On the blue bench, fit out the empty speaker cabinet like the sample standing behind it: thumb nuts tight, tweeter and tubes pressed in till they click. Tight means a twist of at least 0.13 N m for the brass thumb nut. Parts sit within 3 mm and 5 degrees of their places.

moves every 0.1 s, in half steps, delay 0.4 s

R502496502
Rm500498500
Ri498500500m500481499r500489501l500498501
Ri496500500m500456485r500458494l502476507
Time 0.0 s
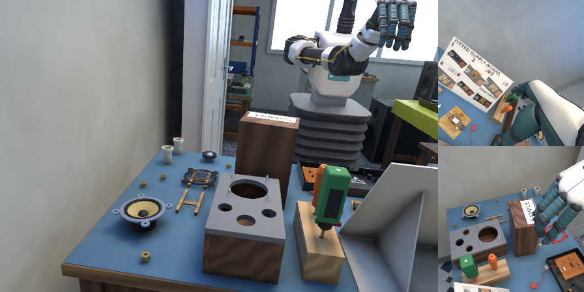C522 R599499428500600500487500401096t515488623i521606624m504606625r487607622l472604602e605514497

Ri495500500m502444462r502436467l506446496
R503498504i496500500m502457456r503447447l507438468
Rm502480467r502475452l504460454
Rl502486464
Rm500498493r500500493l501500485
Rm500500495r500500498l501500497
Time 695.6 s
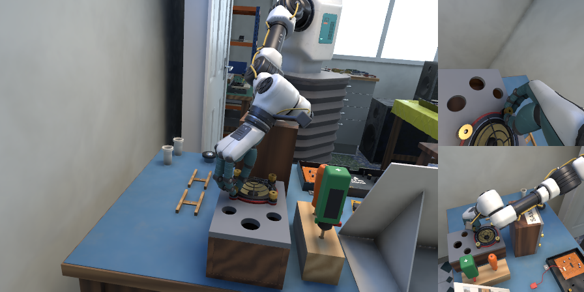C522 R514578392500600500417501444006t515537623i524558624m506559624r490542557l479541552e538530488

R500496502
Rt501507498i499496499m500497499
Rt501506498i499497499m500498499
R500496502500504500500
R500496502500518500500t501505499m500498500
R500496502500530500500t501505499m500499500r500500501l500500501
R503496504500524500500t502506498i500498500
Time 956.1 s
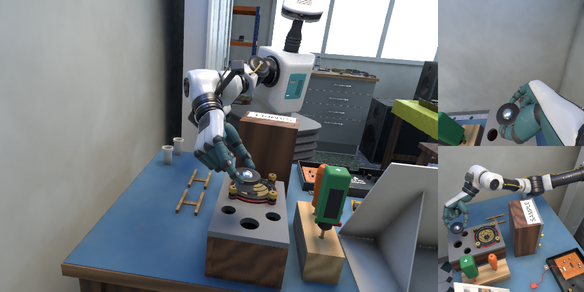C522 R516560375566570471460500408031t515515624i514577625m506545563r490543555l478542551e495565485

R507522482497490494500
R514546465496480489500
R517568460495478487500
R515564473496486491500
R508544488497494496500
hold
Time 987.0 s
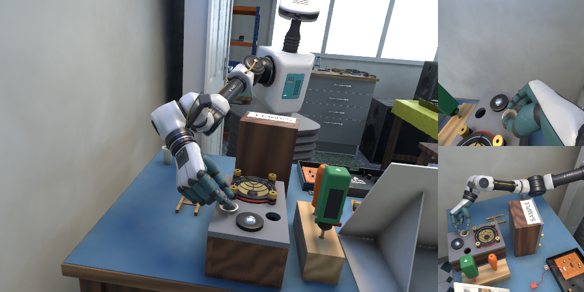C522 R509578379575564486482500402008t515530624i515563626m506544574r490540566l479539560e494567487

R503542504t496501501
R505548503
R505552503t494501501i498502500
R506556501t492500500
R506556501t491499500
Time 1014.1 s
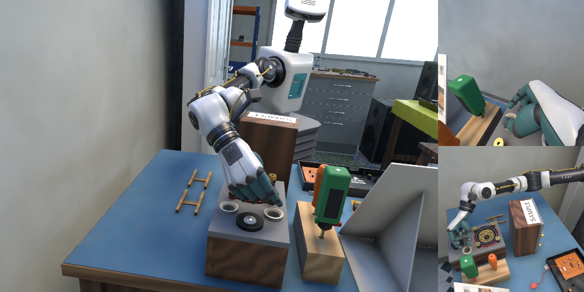C522 R532573375568573498501496400010t515529624i515564625m507544570r490539563l479539556e494557481

R499474506t500480500i500520500m500500502l501500502
R493454505t500478500i500522500m500500502
R484438503500502498500
R472428501499506496500
R451426499498510492500
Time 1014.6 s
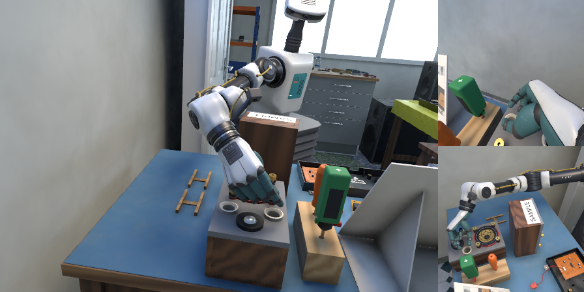C522 R533572375568573498501497400016t515525624i515569626m506544573r490540565l478539559e494557481

R433424499500514488500
R422424497499516484500
R420424495499518484500
R422426497497518484500
R426428496497518484500
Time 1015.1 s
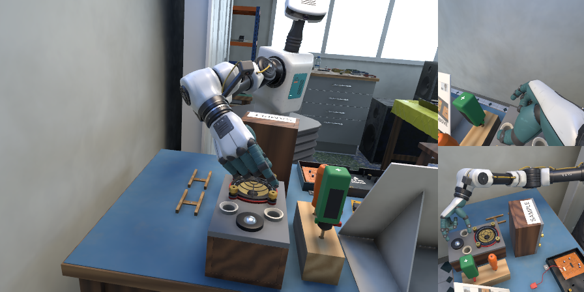C522 R526558374570571495496496400045t515505624i515588626m506544574r491540566l479539560e494552479

R435436499497516486500
R449448500498512490500
R474470503499508494500
hold
R501496506
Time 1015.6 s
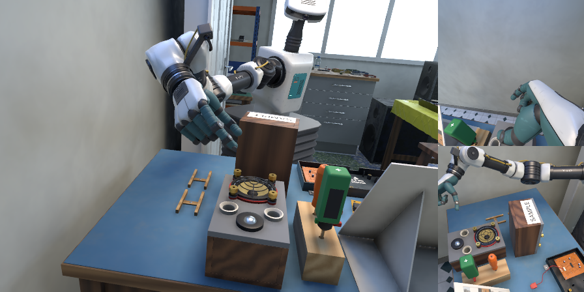C522 R507540372578561483482496402046t515505624i515588626m506544574r491540566l479539560e493544478

hold
hold
hold
hold
hold
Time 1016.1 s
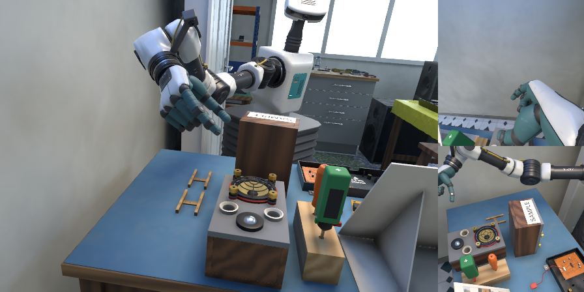C522 R502535371579558479477497403046t515505624i515588626m506544574r491540566l479539560e496541475

R504498509
hold
hold
hold
hold
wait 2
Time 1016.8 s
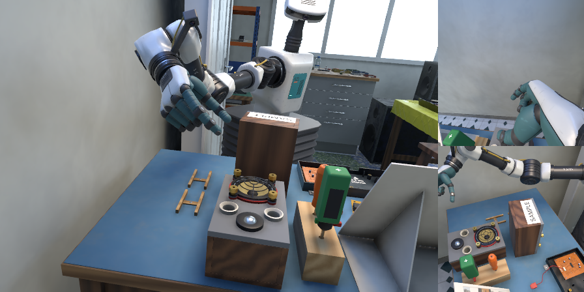C522 R502535371579558479477497403046t515505624i515588626m506544574r491540566l479539560e495541476

hold
hold
hold
hold
hold
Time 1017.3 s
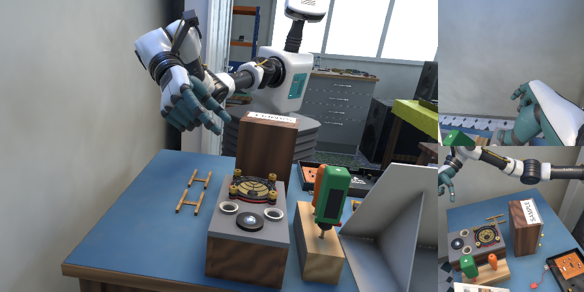C522 R502535371579558479477497403046t515505624i515588626m506544574r491540566l479539560e495541476

hold
hold
hold
hold
hold
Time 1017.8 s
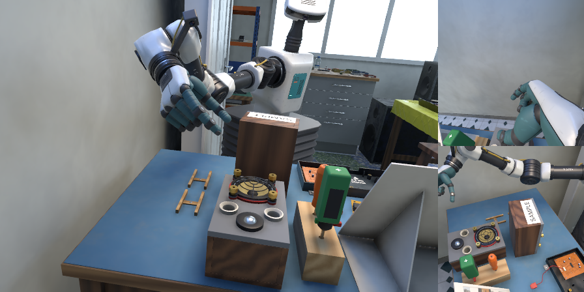C522 R502535371579558479477497403046t515505624i515588626m506544574r491540566l479539560e495541476

done
